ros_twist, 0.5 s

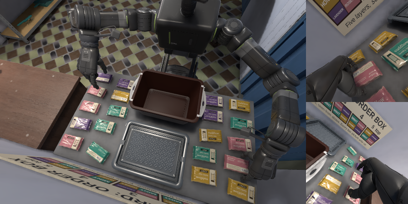R 522 -285 187, 0 0 -100, 100 0 0, 45, tips 15 6 124, 15 88 126, 6 43 75, -10 40 67, -21 39 59. L 687 375 32, 0 0 -100, -100 0 0, 46, tips 15 -5 124, 15 -88 126, 6 -43 75, -10 -40 66, -22 -39 59. Base. Camera 782 39 666, -40 -15 -90, -27 96 -4

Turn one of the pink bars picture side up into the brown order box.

right_twist: {linear: {x: 0.001, y: 0.006, z: 0.001}, angular: {x: 0.04, y: 0.02, z: -0.01}}
right_gripper: {position: 0.045}
right_thumb: {thumb_x: 0.000, thumb_y: 0.000, thumb_z: 0.000}
right_index: {index_x: 0.000, index_y: 0.000, index_z: 0.000}
right_middle: {middle_x: 0.000, middle_y: 0.000, middle_z: 0.000}
right_ring: {ring_x: 0.000, ring_y: 0.000, ring_z: 0.000}
right_little: {little_x: 0.000, little_y: 0.000, little_z: 0.000}
left_twist: {linear: {x: 0.000, y: 0.000, z: -0.013}, angular: {x: 0.00, y: 0.00, z: 0.00}}
left_gripper: {position: 0.045}
left_thumb: {thumb_x: 0.000, thumb_y: -0.003, thumb_z: 0.000}
left_index: {index_x: 0.000, index_y: 0.000, index_z: 0.000}
left_middle: {middle_x: 0.000, middle_y: 0.000, middle_z: 0.000}
left_ring: {ring_x: 0.000, ring_y: 0.000, ring_z: 0.000}
left_little: {little_x: 0.000, little_y: 0.000, little_z: 0.000}
cmd_vel: {linear: {x: 0.000, y: 0.000}, angular: {z: 0.000}}
